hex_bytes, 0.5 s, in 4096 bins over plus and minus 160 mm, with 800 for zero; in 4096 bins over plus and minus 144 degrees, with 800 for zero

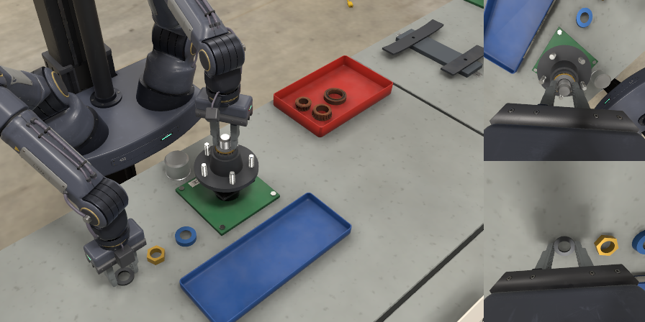R -257 979 655, 0 100 -1, 76 0 65, 41. L -43 819 888, 0 100 0, -95 0 30, 30. Base. Camera 994, -1 70 71, 100 1 0

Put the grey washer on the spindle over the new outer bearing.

7DC7FE6F5800800800B7F80A7EC6E0800800800B95800800800
